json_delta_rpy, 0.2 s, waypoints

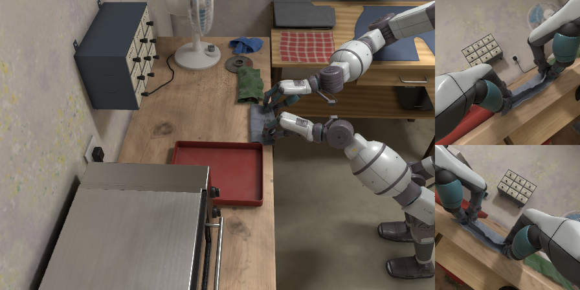R 732 -113 846, 65 14 -74, 73 16 67, 0, tips 19 48 153, 26 63 155, 6 62 155. L 732 27 844, 65 -14 -74, -73 16 -67, 0, tips 19 -51 154, 32 -62 155, 5 -63 154. Base. Camera 791 1004 1855, 9 -67 -74, -100 -9 -4

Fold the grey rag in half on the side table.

{"right": {"position": {"x": -5.9, "y": 0.2, "z": -1.1}, "rotation": {"roll": -0.3, "pitch": -0.5, "yaw": -0.1}, "thumb": {"thumb_x": 4.0, "thumb_y": 22.4, "thumb_z": -8.3}, "index": {"index_x": 1.9, "index_y": -17.1, "index_z": -6.4}, "middle": {"middle_x": 0.9, "middle_y": -7.8, "middle_z": -4.2}}, "left": {"position": {"x": -5.4, "y": -0.8, "z": -2.2}, "thumb": {"thumb_x": 5.1, "thumb_y": -23.9, "thumb_z": -9.0}, "index": {"index_x": -3.4, "index_y": 14.7, "index_z": -6.0}, "middle": {"middle_x": 1.5, "middle_y": 5.9, "middle_z": -2.5}}, "base": {"forward": 0.6, "left": -0.4, "turn_left": 0.0}}
